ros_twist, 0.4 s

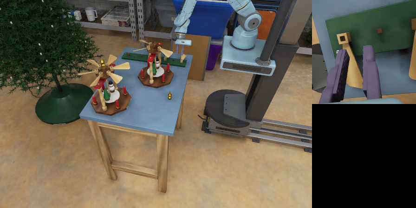R 462 203 823, -2 52 -85, 100 1 -2, 20. Base. Camera 261 1422 1580, 20 -68 -71, -96 -27 -2

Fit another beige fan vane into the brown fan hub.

twist: {linear: {x: -0.038, y: 0.039, z: -0.026}, angular: {x: 0.01, y: -0.04, z: 0.00}}
gripper: {position: 0.026}
cmd_vel: {linear: {x: 0.000, y: 0.000}, angular: {z: 0.000}}
